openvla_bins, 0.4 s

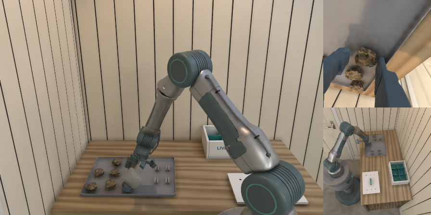R -145 339 1178, -36 89 29, 9 34 -94, 57. Base. Camera 755, -2 -94 -35

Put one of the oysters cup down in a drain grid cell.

127 130 129 129 128 128 162 128 128 128
